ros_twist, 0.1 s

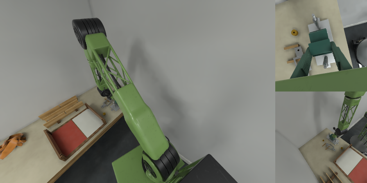R 739 3 104, 17 -43 -88, -93 -38 0, 52. Camera 12 154 882, 63 -36 -69, -50 -87 0

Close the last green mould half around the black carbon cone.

twist: {linear: {x: -0.001, y: -0.003, z: -0.037}, angular: {x: 0.00, y: 0.00, z: 0.00}}
gripper: {position: 0.042}
